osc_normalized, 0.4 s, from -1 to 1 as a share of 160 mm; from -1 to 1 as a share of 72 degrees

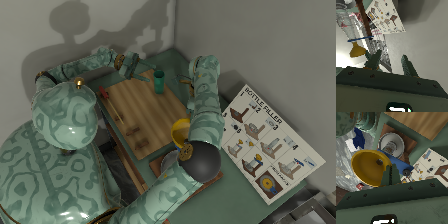R 482 -42 1146, -14 -11 -98, 77 61 -18, 4. L 493 278 1095, 59 -80 -9, 76 52 39, 56. Base. Camera 132 -391 1845, 34 49 -80, 84 -54 2

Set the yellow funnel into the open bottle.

[-0.002, -0.003, -0.061, 0.000, 0.000, 0.000, 1.00, 0.000, 0.000, 0.000, 0.000, 0.000, 0.000, -0.02, 0.000, 0.000, 0.000]
